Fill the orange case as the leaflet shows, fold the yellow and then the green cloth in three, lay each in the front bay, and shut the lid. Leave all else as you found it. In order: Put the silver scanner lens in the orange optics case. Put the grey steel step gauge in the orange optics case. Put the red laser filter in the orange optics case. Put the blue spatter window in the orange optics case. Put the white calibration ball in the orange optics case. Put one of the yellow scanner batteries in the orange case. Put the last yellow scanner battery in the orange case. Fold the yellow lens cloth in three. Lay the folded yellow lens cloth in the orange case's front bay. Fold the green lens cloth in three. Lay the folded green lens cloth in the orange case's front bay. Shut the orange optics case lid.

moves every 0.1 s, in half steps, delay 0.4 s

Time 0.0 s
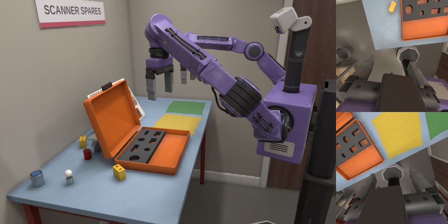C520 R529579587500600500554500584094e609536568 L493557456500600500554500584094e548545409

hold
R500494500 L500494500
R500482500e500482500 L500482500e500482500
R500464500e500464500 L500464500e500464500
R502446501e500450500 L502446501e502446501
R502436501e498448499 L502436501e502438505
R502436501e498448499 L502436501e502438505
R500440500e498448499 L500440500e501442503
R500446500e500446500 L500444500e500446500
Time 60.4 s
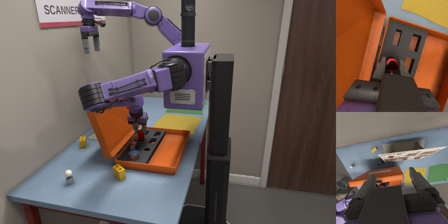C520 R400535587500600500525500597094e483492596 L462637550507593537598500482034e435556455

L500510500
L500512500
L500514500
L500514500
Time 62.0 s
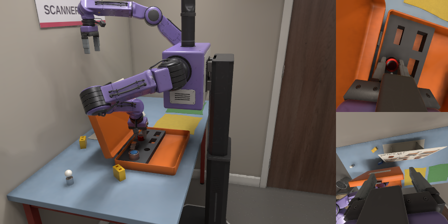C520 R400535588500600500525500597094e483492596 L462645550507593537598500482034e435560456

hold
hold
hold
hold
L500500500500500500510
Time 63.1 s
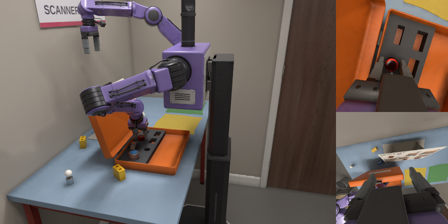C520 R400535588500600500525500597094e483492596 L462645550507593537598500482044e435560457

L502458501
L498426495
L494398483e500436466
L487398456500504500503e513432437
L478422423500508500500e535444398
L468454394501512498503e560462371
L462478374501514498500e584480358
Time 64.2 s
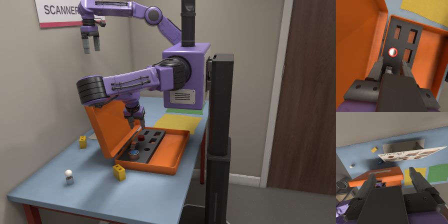C520 R400535588500600500525500597094e483492596 L459626540507593537598500479049e439547442

L459500365503512499500
L460500363503512499500
L461500361501514498504
L463500362501514498500
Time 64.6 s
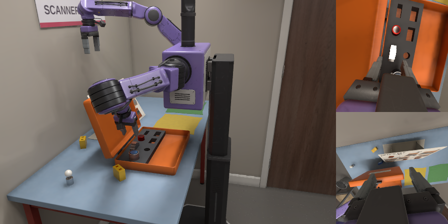C520 R400535587500600500525500597094e483492596 L452625518511592537596500472054e457546420

L465500362501514498500
L467500361501514498500
L470498358503516499503e566502489
L473498357504522495500e548498492
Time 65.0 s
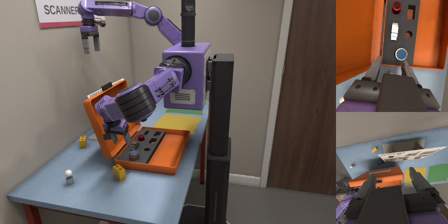C520 R400535588500600500525500597094e483492596 L446624499513592537594500466058e479547407

L477496357507526494500
L479496357507528492500
L484494357509528493500
L486494356510528491500
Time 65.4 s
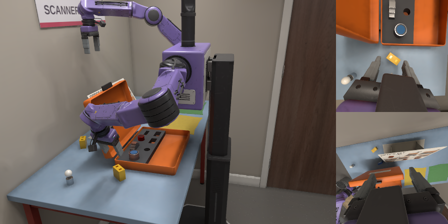C520 R400535588500600500525500597094e483492596 L441624476517591537591500459061e494549404

L488492356510528491503
L490492357509530493500
L490492357507530492500
L490494357507528492500
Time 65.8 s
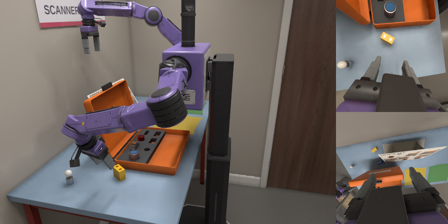C520 R400535588500600500525500597094e483492596 L437624453525589538585499447061e498549404

L491494371507526492500
L494494393507522494500
L497494424504516495503
L499496457
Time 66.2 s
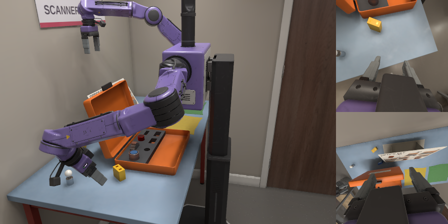C520 R400535588500600500525500597094e483492596 L436622427536585538574500432064e496548404

hold
L500500494
hold
hold
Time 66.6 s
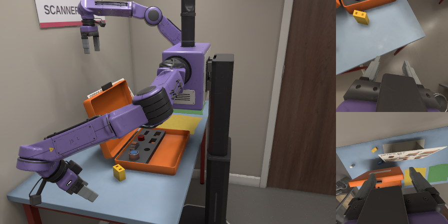C520 R400535587500600500525500597094e483492596 L435621409543582537564500424067e488548405

hold
hold
B500500497
B498500488
B496500475
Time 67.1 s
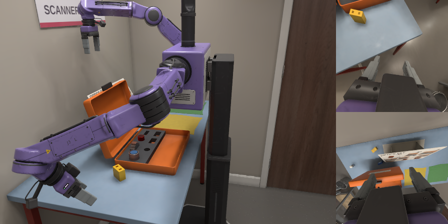C520 R400535588500600500525500597094e483492596 L435621406545582536563500422067e487547405

L499498504 B493500461
R504500506 B491500450
B490501440
L501498503 B489501432
R501498503 B488501428
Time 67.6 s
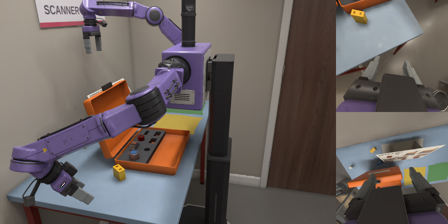C520 R403535592500600500528500596094e486492597 L431621409546582535560500420067e483547407

R501500503 L499500502 B488501426
B488501425
R502500501 B488501426
B488501431
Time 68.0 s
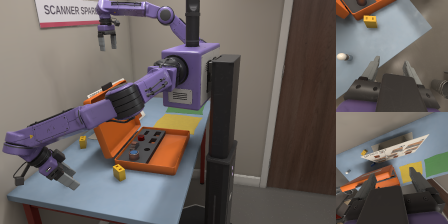C520 R417535610500600500542500591094e502492604 L417621426550582527548500412067e466547417

B489501439
B491501448
B493500458
R497500497 L499500497 B495500470
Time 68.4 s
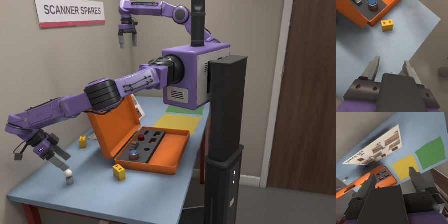C520 R446535635500600500563500577094e524492608 L400621457556582514525500403067e447547433

R496500499 L499500497 B498500483
R494500498 L500500496
hold
hold
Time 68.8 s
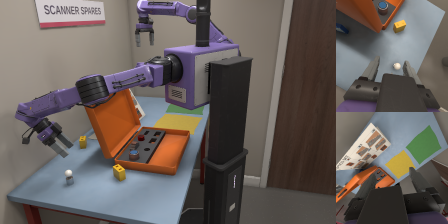C520 R468535647500600500575500566094e541492607 L394621478557582504508499400067e436547448

hold
hold
hold
hold
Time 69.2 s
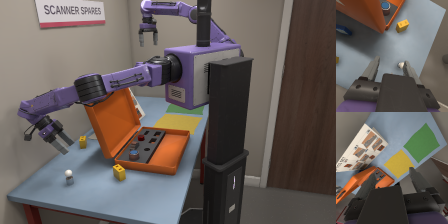C520 R472535649500600500577500564094e543492607 L393621482557582503505499400067e434547450

hold
L508502524
L519502550
L532504585
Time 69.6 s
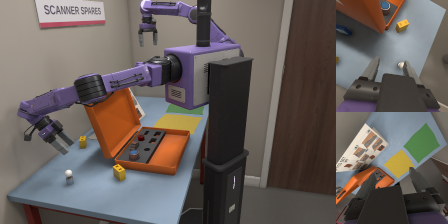C520 R471535649500600500577500564094e543492607 L393621482557582503505500400067e434547450

L541506606
L546506620
L549506625
L548506627
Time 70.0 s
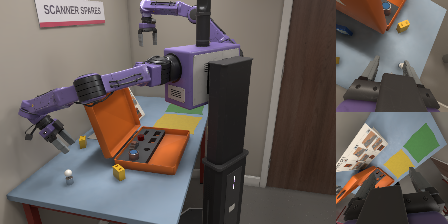C520 R471535649500600500577500564094e543492607 L394621485557582503506500400067e434547451

L550508628
L550508628
L550508628
L548506627
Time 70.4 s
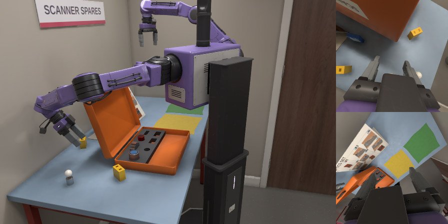C520 R471535649500600500577500564094e543492607 L399622500557582502505499400067e431547454

L547506623
L540506603
L532504580
L520502548
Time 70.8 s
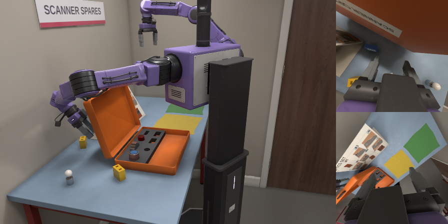C520 R471535649500600500577500564094e543492607 L408624524557582502505499400067e425546463

hold
L503500508
hold
hold
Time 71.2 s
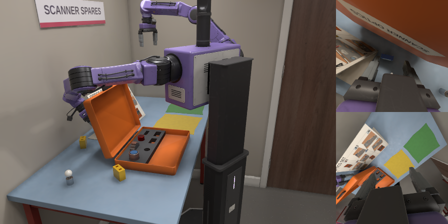C520 R471535649500600500577500564094e543492607 L414625542557582502505499400067e421545474

hold
hold
Re502500501 Le498488506
Re502500501 Le498474512
